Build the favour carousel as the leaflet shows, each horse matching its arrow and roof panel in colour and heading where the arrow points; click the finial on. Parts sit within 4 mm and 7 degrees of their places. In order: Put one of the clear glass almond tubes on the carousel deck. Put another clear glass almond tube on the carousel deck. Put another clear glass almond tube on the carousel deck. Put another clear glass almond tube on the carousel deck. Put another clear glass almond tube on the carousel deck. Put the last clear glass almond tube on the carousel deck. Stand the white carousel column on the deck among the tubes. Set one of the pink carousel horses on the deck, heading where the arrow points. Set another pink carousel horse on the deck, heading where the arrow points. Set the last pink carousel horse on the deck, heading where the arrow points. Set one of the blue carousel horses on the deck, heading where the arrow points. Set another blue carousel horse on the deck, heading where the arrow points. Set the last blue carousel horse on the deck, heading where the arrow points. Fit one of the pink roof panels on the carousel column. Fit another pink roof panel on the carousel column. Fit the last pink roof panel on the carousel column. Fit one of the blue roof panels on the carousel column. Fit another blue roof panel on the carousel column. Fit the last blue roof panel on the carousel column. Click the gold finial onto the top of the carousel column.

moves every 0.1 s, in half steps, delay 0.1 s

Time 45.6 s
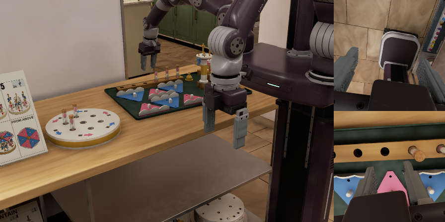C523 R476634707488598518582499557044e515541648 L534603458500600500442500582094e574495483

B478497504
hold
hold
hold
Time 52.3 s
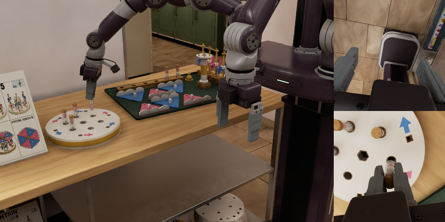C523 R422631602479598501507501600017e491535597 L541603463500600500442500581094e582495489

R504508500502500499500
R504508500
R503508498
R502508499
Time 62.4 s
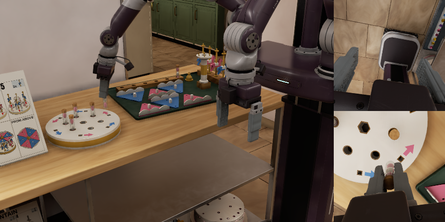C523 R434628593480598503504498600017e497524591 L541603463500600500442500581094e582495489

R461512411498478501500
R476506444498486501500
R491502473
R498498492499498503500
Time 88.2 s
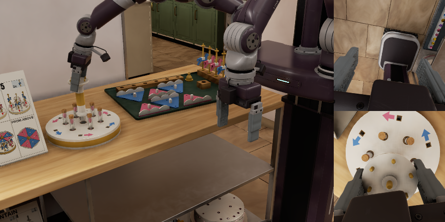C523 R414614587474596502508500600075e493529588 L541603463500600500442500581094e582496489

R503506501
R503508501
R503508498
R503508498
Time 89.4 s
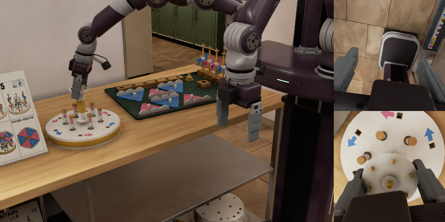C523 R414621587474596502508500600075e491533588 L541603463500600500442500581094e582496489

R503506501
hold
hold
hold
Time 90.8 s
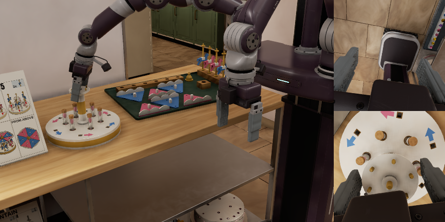C523 R414621587473596502508500600094e491534588 L541603463500600500442500581094e582496489

R504430500
R502438499
R502458499
R502478499
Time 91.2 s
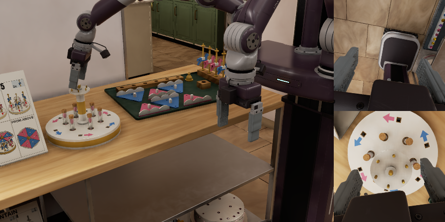C523 R414609587473596502508500600094e494526588 L541603463500600500442500581094e582496489

R503492501
hold
hold
hold
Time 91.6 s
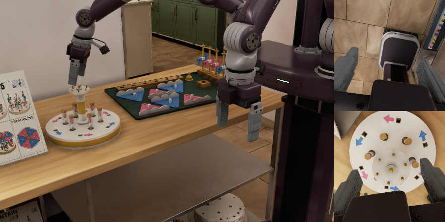C523 R414606587473596502508500600094e494525588 L541603463500600500442500581094e582496489

R503488498 L504488500e497490499
R503470498e496474498 L503472501e499474498
R503456501e496460498 L502458499e496460498
R504450500e497454499 L504450500e496452498
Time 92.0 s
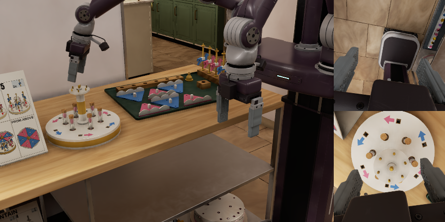C523 R414602587473596502508500600094e494522588 L541599463500600500442500581094e582493489

R503446501e497452499 L504448500e499450498
R503450501e497458499 L502454499e497456499
R504462500e497468499 L502464499e496466498
R503478498e496484498 L503480501e497482499
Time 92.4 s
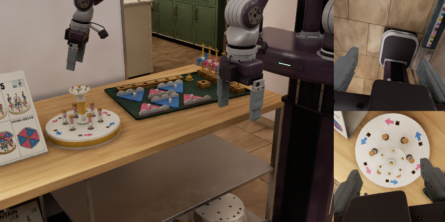C523 R414592587473596502508500600094e494511588 L541588463500600500442500581094e582482489

Re496498498
hold
hold
L503498498
hold
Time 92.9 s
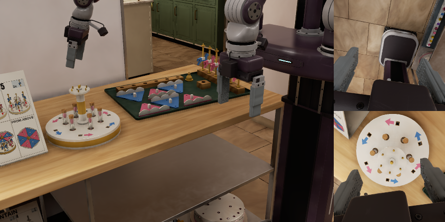C523 R414591587474596502508500600094e494509588 L541587463500600500442500581094e582479489

R509498507500502500500
R517498513500504500500
R538496536502508499500
R563496563501512497489
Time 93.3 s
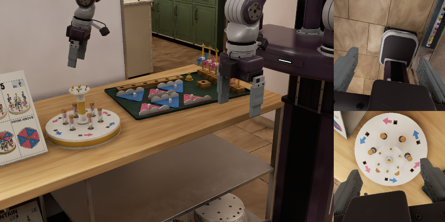C523 R417591589474596503510500600094e495507589 L541587463500600500442500581094e582480489

R583494581499516498500
R591494590499518498490
R596496594501518497500
R596498594501518497492
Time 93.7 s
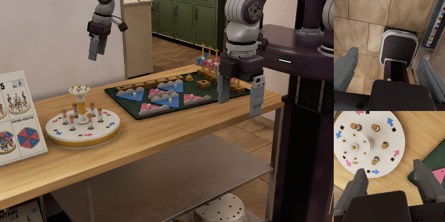C523 R434590608475597506522500598074e503496597 L541587463500600500442500581094e582479489

R593498594500520496500
R593496594500520496491
R596496594501520497500
R597498596501520497492
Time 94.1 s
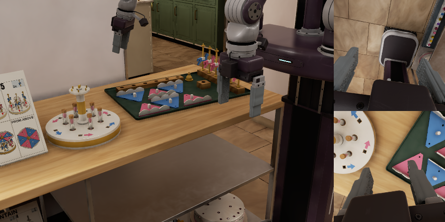C523 R453590629477597508536500593057e513488607 L541587463500600500442500581094e582480489

R596498594500520496500
R596498594500520496497
R594496595501520497500
R594496595501520497500
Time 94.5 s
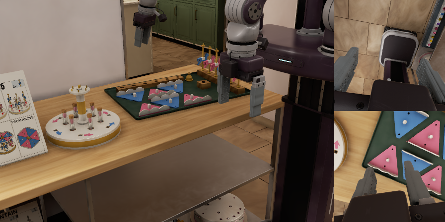C523 R474590650480597511549500587046e523484617 L541587463500600500442500581094e582480489

R596498594501518497500
R596498594501518497500
R594498595501520497500
R595498597501520497500
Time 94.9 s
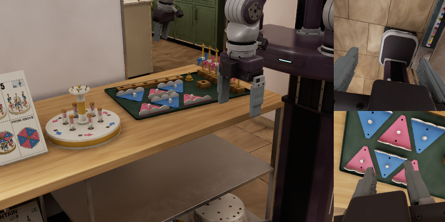C523 R493590671482598513561500580046e533483627 L541587463500600500442500581094e581480489

R597498596501520497500
R596498594501520497500
R594500595501520497500
R594500595501520497500
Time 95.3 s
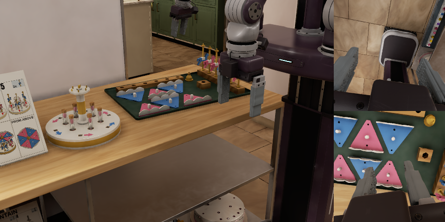C523 R514590692485598514572500570046e542485638 L541587463500600500442500581094e581480489

R596514594499520498500
R594530595499520498500
R594550595501520497500
R594564595501520497500
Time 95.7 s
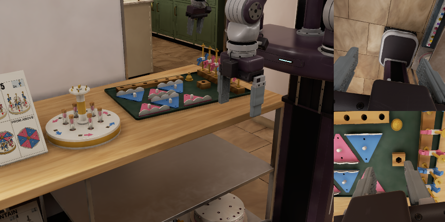C523 R534595713488598514581501558046e551494650 L541587463500600500442500581094e581480489

R590566589501518497500
R580560580502516499500
R561542559502512499500
R537524534503508498500
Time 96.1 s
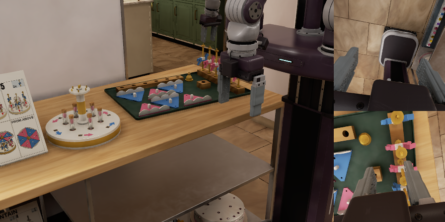C523 R552609732491599514588501548046e560513664 L541587463500600500442500581094e582480489

R515508514503504498500
hold
hold
hold
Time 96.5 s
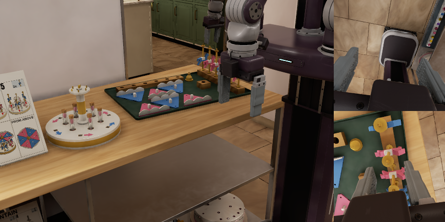C523 R555611735492599515589500545046e562519667 L541587463500600500442500581094e582480489

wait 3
R499498498
hold
hold
R500508500
R498520501
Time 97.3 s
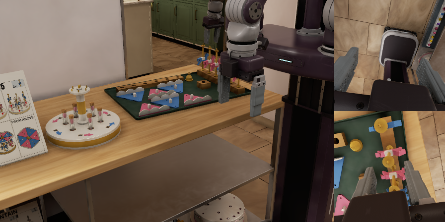C523 R554611735493598516589500545046e562519667 L541587463500600500442500581094e582480489

R495534503501498502500
R494544506503498501497
R496540505
R498530504501500502493
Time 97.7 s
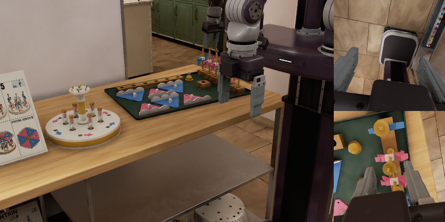C523 R553618736492598516589500546043e561526668 L541587463500600500442500581094e582480489

R499520503
R500514500
R500506500
hold
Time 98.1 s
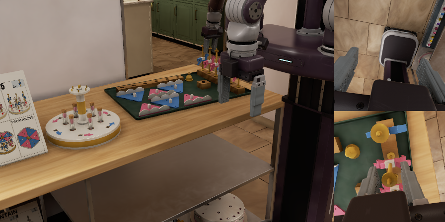C523 R553624738491598516589500546036e561532669 L541587463500600500442500581094e582480489

hold
R501498497502500499476
hold
hold
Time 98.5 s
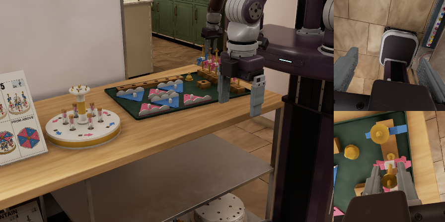C523 R553624738492598517589500546021e561532669 L541587463500600500442500581094e582480489

hold
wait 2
R501484497
R501468497
R501438497
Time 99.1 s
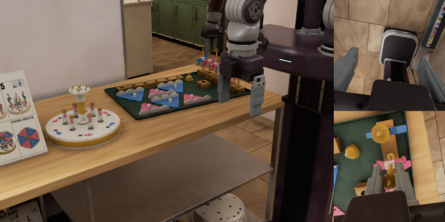C523 R553622738492598517589500546021e561531669 L541587463500600500442500581094e582480489

R497410495
R484400481
R468410461497498499500
R445438435497496499500
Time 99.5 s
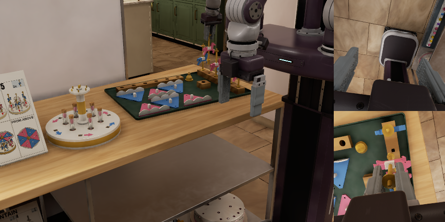C523 R551604735492598517589499546021e560516666 L541587463500600500442500581094e582480489

R426466414498494501500
R416488401498484501500
R414494398497474499500
R413496396497466499500
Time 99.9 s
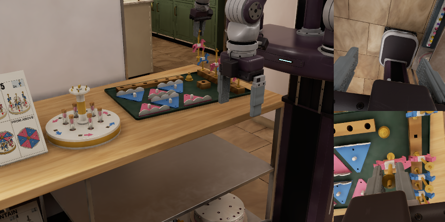C523 R534598716491598517584499554021e553500655 L541587463500600500442500581094e582480489

R413498396497460502500
R413498396497458502500
R413500396498458501500
R414502398498458501500
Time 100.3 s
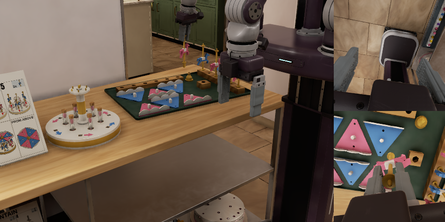C523 R515598694487598513565499576021e544492645 L541587463500600500442500581094e582480489

R414502398498458501500
R414506398498456501500
R415510397498456501500
R415512397497458502500e446500464 Le500502500
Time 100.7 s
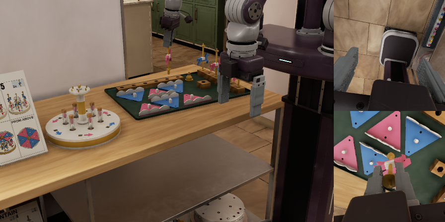C523 R496599672484598508537499593021e534489634 L541587463500600500442500581094e582480489

R415514397497458502500
R415518397498458501500
R414518398498458501500
R414516398499456503500
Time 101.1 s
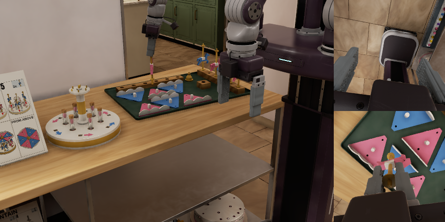C523 R478603650483599502507499600021e522490626 L541587463500600500442500581094e582480489

R415518397499456503500
R416516398497458502500
R416514398497458502500
R415512397499458503500
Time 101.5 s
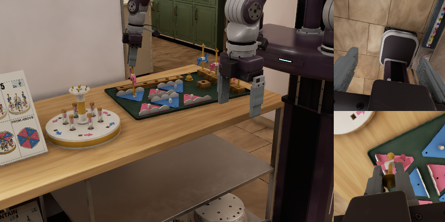C523 R459607628483599496475500597021e510496615 L541587463500600500442500581094e582480489

R416508398499458503500
R427504408498462501500
R441502424497468502500
R461500451498480504500
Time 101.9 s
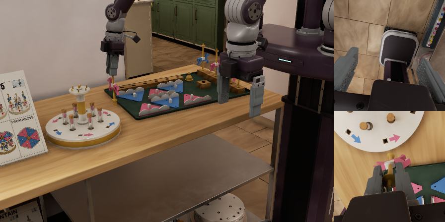C523 R443609609485599492450500587021e500504604 L541587463500600500442500581094e582480489

R483500475499490503500
R497498490
hold
hold
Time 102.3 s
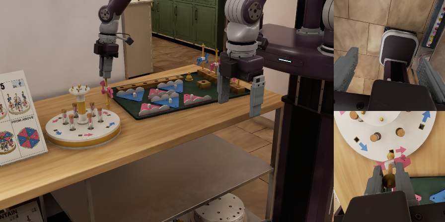C523 R438610602485598490442500581021e498507601 L541587463500600500442500581094e582480489

hold
R502498499
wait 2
R504496500
hold
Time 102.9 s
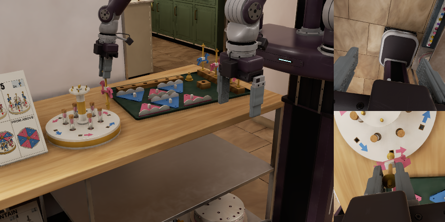C523 R438610602485598490442500581021e497507600 L541587463500600500442500581094e582480489

hold
hold
R503500501500502500500
R503504501500504500500
R503506501500508500500
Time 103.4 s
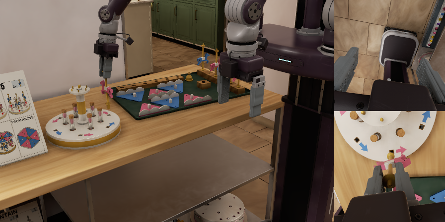C523 R438610602485598490442500582021e498507601 L541587463500600500442500581094e582480489

R503508501500510500500
R500508500501510502500
R500508500501508502500
R503508501500506500500
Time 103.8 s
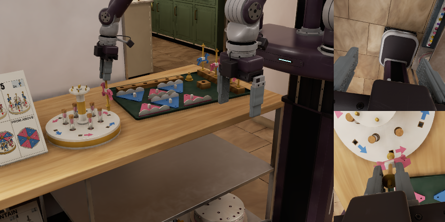C523 R437612602484598491448500585021e497509600 L541587463500600500442500581094e582480489

R503508501500504500500
R503506501
R504508500
R504508500
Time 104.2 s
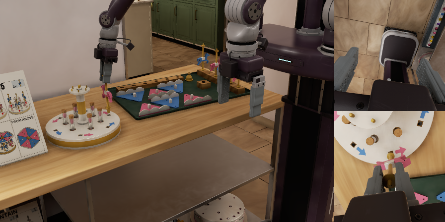C523 R437614602484598491451500587021e496510600 L541587463500600500442500581094e582480489

R502508499
R502508499
R502506499
R503506501
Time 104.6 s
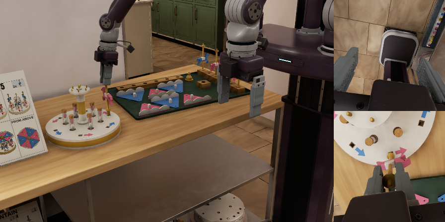C523 R437617602484598491451500587021e496512600 L541587463500600500442500581094e582480489

R503508501
R504508500
R503508498
R502508499
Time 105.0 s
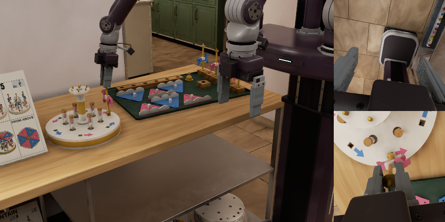C523 R437619603484598491451500587021e495514601 L541587463500600500442500581094e582480489

R502508499
R503506501
R504506500
R504504500
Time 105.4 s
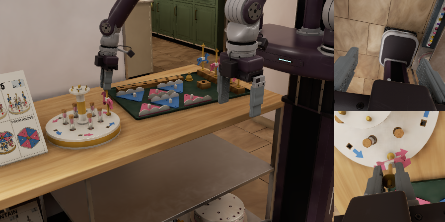C523 R437622602484598491451500587021e494515601 L541587463500600500442500581094e582480489

hold
hold
R502500499502500499525
hold
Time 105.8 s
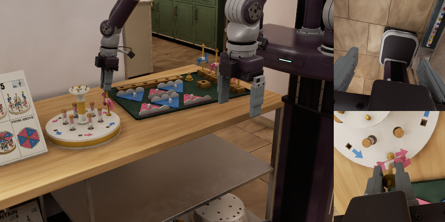C523 R437622602484598492451500587021e494516601 L541587463500600500442500581094e582480489

hold
hold
hold
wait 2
R503486501
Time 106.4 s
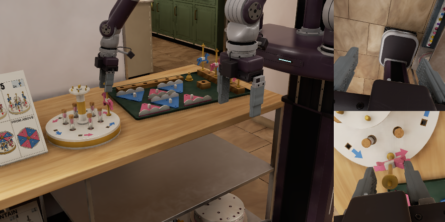C523 R437623602485598492451499587046e494516600 L541587463500600500442500581094e582480489

R503468501
R502438499
R505412501500504500500
R515404510499514498500
